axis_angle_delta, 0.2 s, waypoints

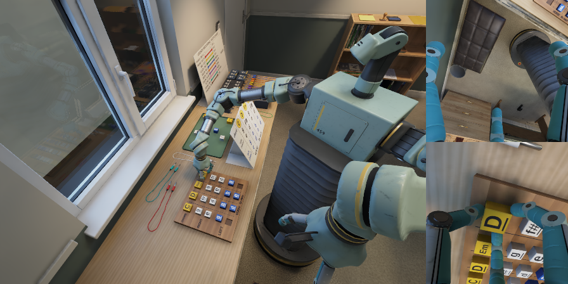R 474 -409 848, 1 1 -100, -34 94 0, 41, tips 0 -27 146, 26 15 146, -25 14 146. L 560 208 1352, 0 0 -100, 0 -100 0, 142, tips 0 82 147, 71 -41 147, -71 -41 147. Base. Camera 776 196 1820, -37 -58 -73, -81 59 -6

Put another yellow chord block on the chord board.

right position: 0.0 0.0 -0.4; gripper: 2.7; thumb: 0.0 0.5 -0.1; index: -0.7 -0.5 -0.3; middle: 0.7 -0.3 -0.2
left position: 0.0 0.0 0.0; rotation: -0.82 -0.56 -0.14 0.1
base: 0.0 0.0 0.0
